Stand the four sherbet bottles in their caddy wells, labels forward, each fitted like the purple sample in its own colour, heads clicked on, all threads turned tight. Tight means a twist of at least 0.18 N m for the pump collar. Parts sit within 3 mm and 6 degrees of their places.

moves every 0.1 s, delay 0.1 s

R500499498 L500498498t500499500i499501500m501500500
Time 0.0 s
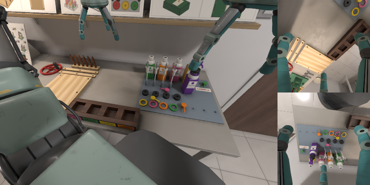C547 R548528307500600500417500556142t500418647i571541647m429541647e592493258 L461535373500600500583500443142t500582647i571459647m429459647e418490319 E535546

L499499495t500491500i492505500m508505500
L497501489t500488500i490506500m510506500
L492500478500499500500t500489500i490505500m510506500
L487497466t500492500i491505500m509505500
L483491455500498500500t500494500i490505500m510505500
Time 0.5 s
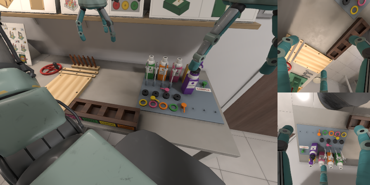C547 R547528307500600500417500557142t500418647i571541647m429541647e592493258 L459536369500600500583500444122t500569647i560465647m440466647e415491317 E535546

L480484447500498500500t500495500i490506500m510505500
L480480445500497500500t500495500i491506500m509506500e472500468
L481480447t500493500i490506500m509506500e475501468
L484483457500498501500t500492500i490506500m510506500e482500474
L488487469t500492500i490506500m510506500
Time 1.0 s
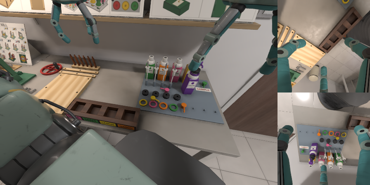C547 R548528307500600500418500557142t500418647i571541647m429541647e592493258 L450529346501600501585500447090t500558647i543475647m456475647e400492301 E535546

L493492481499499501500t500492500i490506500m510506500
Lt500492500i489506500m511506500
Lt500492500i489506500m511506500
L500498498500500500500t500489500i490506500m511506500
Lt500488500i495503500m505503500
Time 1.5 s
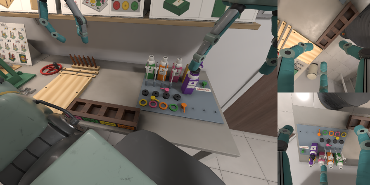C547 R548528307500600500418500557142t500418647i571541647m429541647e592493258 L448527341500600500585500448060t500546647i529483647m470483647e398491298 E535546

Lt500487500i496502500m504502500
Lt500490499i498501499m502501499
Lt500489497i484509494m516509494
Lt500495500i499500500m501500500
R501497499 L501498499t500490497i489506495m511507495
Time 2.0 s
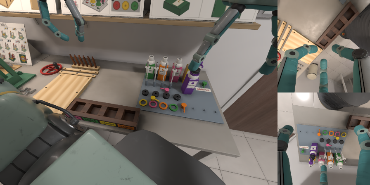C547 R548528307500600500417500556142t500418647i571541647m429541647e592493258 L448527341500600500585500448031t500528645i518490644m482489644e398491297 E535546

R501494498e499496501 L501494498t500501501i507496502m493496502e501495502
R500488498e499490501 L500488498e501490502
R500482498e500484502 L500481498e500483502
R500477498e500478501 L500476498e501478502
R500472498e498474501 L500472498e502473501
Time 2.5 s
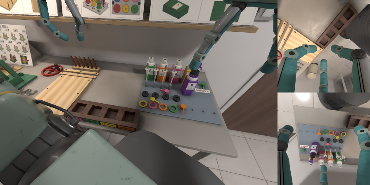C547 R548527307500600500417500557142t500418647i571541647m429541647e592493258 L448527341500600500585500447039t500528646i524486646m476486646e398491297 E535546

R500468498e496471499 L500467499e504470499
R500469498e497472500 L500469499e504471500
R500472498e498474501 L500472498e502473501
R500474499e500476502 L501474498e501475502
R500474499e500476502 L501474498e501475502
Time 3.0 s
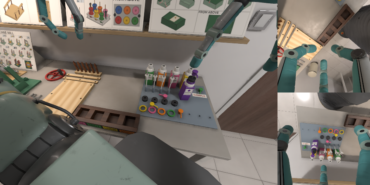C547 R548526307500600500418500557142t500418647i571541647m429541647e591493258 L448525341500600500585500448040t500528646i524486646m476486646e399491297 E535546

R500474499e499475501 L500473499e501475502
R501475498e500476501 L500474498e501475502
R501474498e499475501 L500473498e501475502
R501474498e500476501 L500474498e501475502
R500473498e499475501 L500473498e501475502
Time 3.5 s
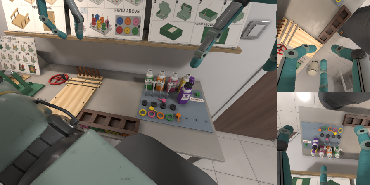C547 R548526307500600500417500556142t500418647i571541647m429541647e591493258 L448525341500600500585500448040t500528646i524486646m476486646e399491296 E535546

R500475498e500476502 L500475498e500476502
R500475498e500476502 L500474498e501475502
R500475498e500476502 L501474498e501475502
R500474498e500475501 L501474498e501475502
R500473498e499475501 L501473498e501474502
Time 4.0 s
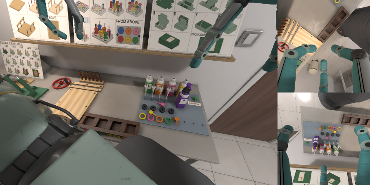C547 R548526307500600500417500556142t500418647i571541647m429541647e591492258 L448525341500600500585500448040t500528646i524486646m476486646e399490296 E535546

R501473498e499475501 L500473498e501474502
R501473498e499475501 L500472499e501474502
R500474498e500475502 L500474499e501475503
R500475498e500476502 L500475498e500475503
R500477498e502478503 L500477498e499477504
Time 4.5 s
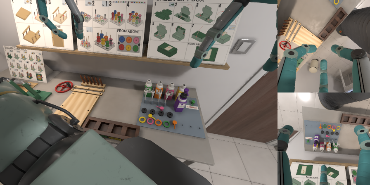C547 R548526307500600500418500557142t500418647i571541647m429541647e591493258 L448525341500600500585500448040t500528646i524486646m476486646e399491296 E535546

R500482498e503482503 L500481498e498481504
R501488498e502488503 L500487498e499487504
hold
hold
R500498498
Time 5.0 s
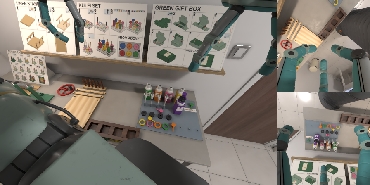C547 R548528307500600500417500556142t500418647i571541647m429541647e592493258 L448528341500600500585500448040t500528646i524486646m476486646e398492297 E535546

hold
hold
hold
B500500501
B500500506
B499500515
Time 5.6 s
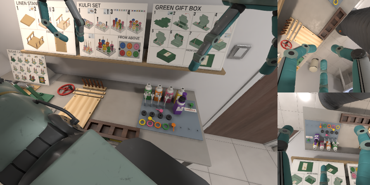C547 R548528307500600500418500557142t500418647i571541647m429541647e592493258 L448527341500600500585500448040t500528646i524486646m476486646e398491297 E535546

B499500525
B499500534
B499500542
B498500551
B498500558
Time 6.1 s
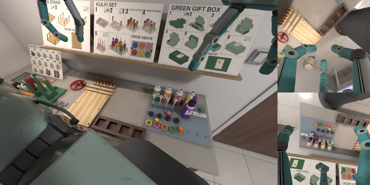C547 R547528307500600500417500556142t500418647i571541647m429541647e592493258 L448527341500600500585500448040t500528646i524486646m476486646e398491297 E535546

B498500564
B498500570
L501498498 B497501575
B497501578
B497500580
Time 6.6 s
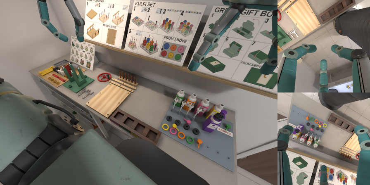C547 R548528307500600500417500557142t500418647i571541647m429541647e593493255 L448527341500600500585500448040t500528646i524486646m476486646e400491300 E535546

B497500582
B497500582
B497500580
B497500578
B497500575
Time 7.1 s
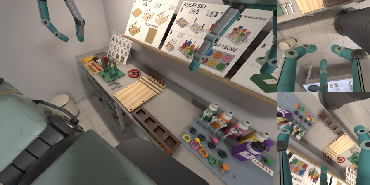C547 R548528307500600500417500556142t500418647i571541647m429541647e592493258 L448527341500600500585500448040t500528646i524486646m476486646e398491297 E535546

B498500571
B498500566
B498500560
B498500552
B499500544
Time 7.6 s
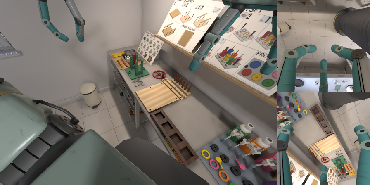C547 R548528307500600500417500557142t500418647i571541647m429541647e593493256 L448527341500600500585500448040t500528646i524486646m476486646e400491299 E535546

B499500536
B499500527
B499500517
B500500508
hold
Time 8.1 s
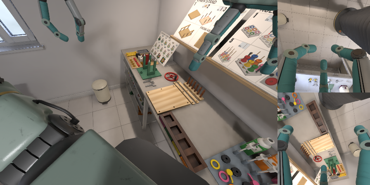C547 R548528307500600500418500557142t500418647i571541647m429541647e593493258 L448527341500600500585500447040t500528646i524486646m476486646e398491297 E535546

hold
hold
hold
hold
E495500
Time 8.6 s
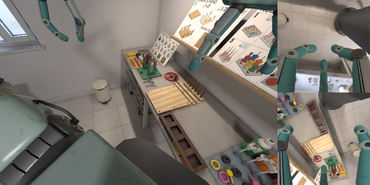C547 R548528307500600500418500557142t500418647i571541647m429541647e592493258 L448527341500600500585500448040t500528646i524486646m476486646e398491297 E535546

E477501
E446503
E412506
E383507
E364508
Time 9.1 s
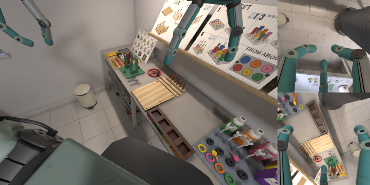C548 R522527318500600500404500528142t500418647i571541647m429541647e579492285 L417527320500600500597500476040t500528646i524486646m476486646e383491263 E517547

E358509
E366508
E387507
E419505
hold
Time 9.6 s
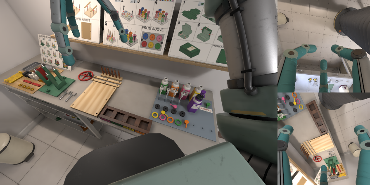C550 R467527314500600500406500466142t500418647i571541647m429541647e532492322 L381526254500600500592500538040t500528646i524486646m476486646e387490187 E481550

hold
hold
hold
hold
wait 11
R505504504501499500500t500507500i494497500m506497500
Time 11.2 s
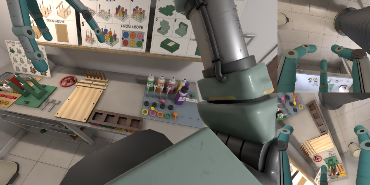C550 R458526310500600500410500456142t500418647i571541647m429541647e522492325 L379526241500600500588500548040t500528646i524486646m476486646e392490175 E475550

R509510509502497500500t500512500i490494500m510494500
R517522518503494500500t500511500i490494500m510494500
R523531526504491499500t500509499i491495499m509495499
R528539533505490498500t500506500i491495500m509495500
R531543537506489498500t500505500i490494500m510494500
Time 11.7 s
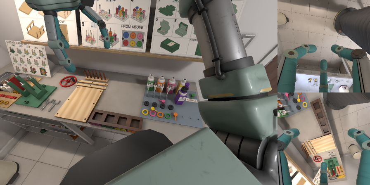C550 R464537319501600505415503448114t500434647i556532647m444532647e530497332 L379526241500600500588500548040t500528646i524486646m476486646e392490176 E475550

R532545538506488498500t500505500i490494500m510494500
R532545538506488498500t500507500i490494500m510494500
R531545537506488498500t500508500i490494500m510494500
R531545537507488497500t500508500i491495500m509495500
R531545537507488497500t500508500i496498500m504498500
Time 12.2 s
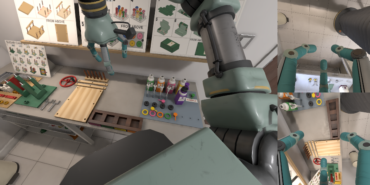C550 R476555335502599513424510435087t500443647i542524647m458524647e542507339 L379526240500600500588500548040t500528646i524486646m476486646e392490175 E475550

R532545538506488497500t500509500i497498500m503498500
R532545538506488497500t500509500
R532545538506488496500t500502500i493496499m507496499
R532545538506488496500t500514497i479488494m521488494
R531545538506488496500t500502500i501501500m499501500
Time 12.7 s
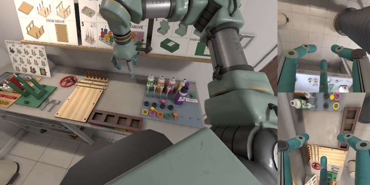C550 R490578354504597524440522423061t500456646i531518645m469518645e558521345 L379526240500600500588500548040t500528646i524486646m476486646e392490175 E475550

R531545538506489496500i507504501m493504501
R531546538506489495500
R532545538506489495500
R532545538507488495500
R531545538507488495500
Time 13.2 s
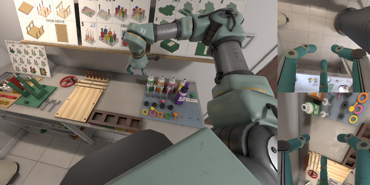C550 R502597370506595532455531417071t500456647i538522646m462522646e568530346 L379526240500600500588500548040t500528646i524486646m476486646e392490175 E475550

R531544539506488495500
R532543540505489494500
R532541540505489494500
R532538539505489494500
R530534537504490495500
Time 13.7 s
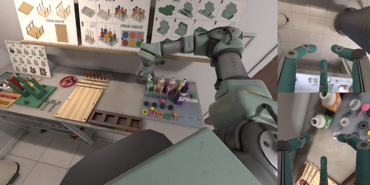C550 R517618390507591542475542413072t500456647i538522646m462522646e577544345 L379526240500600500588500548040t500528646i524486646m476486646e392490175 E475550

R524526528503492496500
R518517519502494497500
R510508509
hold
hold
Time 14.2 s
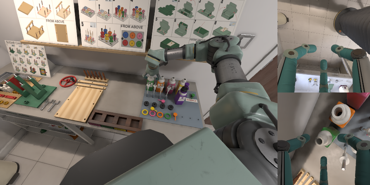C550 R524626399508589545485545412072t500456647i538522646m462522646e580549344 L379526240500600500588500548040t500528646i524486646m476486646e392490175 E475550

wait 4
R500498499
R500497498
hold
hold
hold
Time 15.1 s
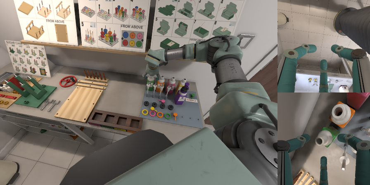C550 R524626399508589545484545412072t500456647i538522646m462522646e580549345 L379526240500600500588500548040t500528646i524486646m476486646e392490175 E475550

R501502500500501500500
R500507502
R499516504500502499500
R498523506500503499500
R499526507
R500525506e489514503
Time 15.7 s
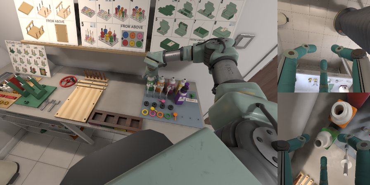C550 R524632401510589544482545413072t500456647i538522646m462522646e576553346 L379526240500600500588500548040t500528646i524486646m476486646e392490175 E475550

R501520504e492511502
R502514502e495508501
hold
R501501500
hold
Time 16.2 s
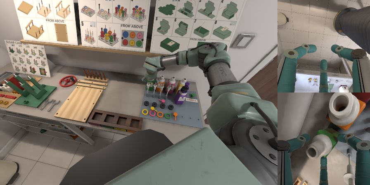C550 R524639402510589544482545413072t500456647i538522646m462522646e575556346 L379525240500600500588500548040t500528646i524486646m476486646e392490175 E475550

Rt500504500i497498500m503498500
Rt500505500i496498500m504498500
Rt500505500i496498500m504498500
Rt500505500i496498500m504498500
Rt500505500i496498500m504498500
Rt500506500i499500500m500500501
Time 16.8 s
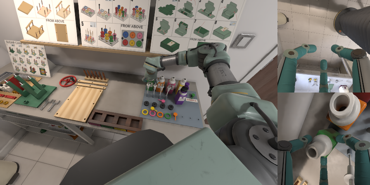C550 R524639403510589544482545413062t500462647i534520646m466520646e574556346 L379526240500600500588500548040t500528646i524486646m476486646e392490175 E475550

Rt500505499i495497499m506497499
Rt500512496i485491495m516491495
Rt500518493i475485490m525486490
R500499499t500519493i474486490m525485490
R500497499t500517494
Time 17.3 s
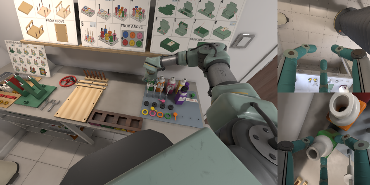C550 R524639403510589544482545413055t500467646i532517646m468519646e574556346 L379525240500600500588500548040t500528646i524486646m476486646e392490175 E475550

R500492499m524486490
R498485499
R491475500i476488491
R480470500
R464468497
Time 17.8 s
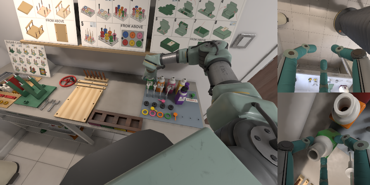C550 R522634403510589544482545413054t500467646i531517646m468518646e574554346 L379525240500600500588500548040t500528646i524486646m476486646e392490175 E475550

R451471492500499500500
R445478480i475489491m525487490
R447485468
R452491457499500500500e463493505
R457494451e466492503
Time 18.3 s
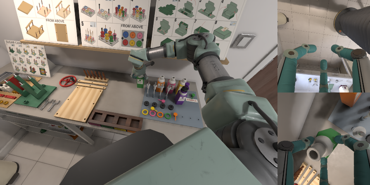C550 R501625395510589544483545412054t500468645i531518646m468519646e561549349 L379526240500600500588500548040t500528646i524486646m476486646e392490175 E475550

R461497447e465495502
R463500446e464498501
R463499446499500501500e463501500
R462498446t500515495i474489490e458499498
R462499446
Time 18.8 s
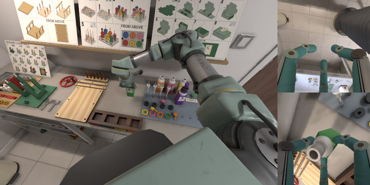C550 R483625372509590543482544412054t500468645i531518646m468519646e545547350 L379526240500600500588500548040t500528646i524486646m476486646e392491175 E475550

R463500446499499500500
R463498446
R463498445
R463500445
R463502446
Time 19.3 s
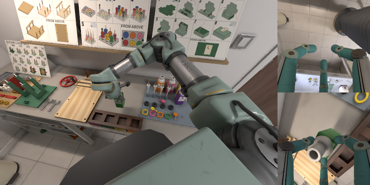C550 R464625346509590542483543411054t500468645i531518646m468519646e521547346 L379526240500600500588500548040t500528646i524486646m476486646e392490175 E475550

R465504449499500500500
R468505453
R476504464499500501500i474490490m526487490
R485503475
R493501488
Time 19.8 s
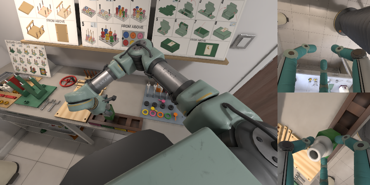C550 R452628328509591541483542411054t500468645i531519646m468519646e505551339 L379526240500600500588500548040t500528646i524486646m476486646e393490175 E475550

hold
R501498498
hold
hold
hold
Rt500514496i473490490m527487489
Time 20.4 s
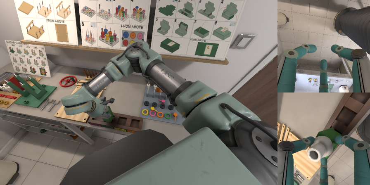C550 R451628326508591541483542411054t500468645i531519646m468519646e502552338 L379526240500600500588500548040t500528646i524486646m476486646e392490175 E475550

R502498500
hold
hold
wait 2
R502498500t500513495m527488489
R503500501500501500500
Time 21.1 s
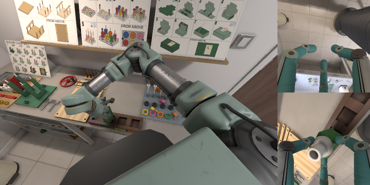C550 R451628326508591541483542411054t500469646i531519646m468519646e502552338 L379526240500600500588500548040t500528646i524486646m476486646e392490175 E475550

R504501502500502499500
R504503502500503499500
R503503502
R502504500
R501504500
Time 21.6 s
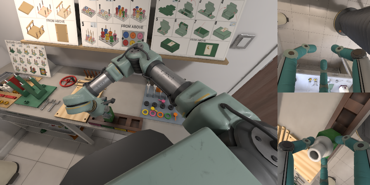C550 R452630328510591541481542411054t500469645i531520646m468520646e502553338 L379526240500600500588500548040t500528646i524486646m476486646e392490175 E475550

R501504499
R501504499
R502504499
R502504500
R502504500
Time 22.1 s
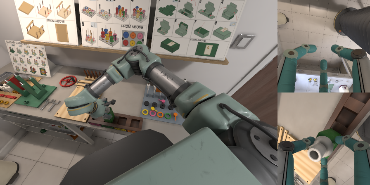C550 R452633328510591541481542411054t500469645i531520646m468520646e502555338 L379526240500600500588500548040t500528646i524486646m476486646e393490175 E475550

R502504499t500512496i473489489m528489489
R502504499
R502504499
R501504499
R501504499
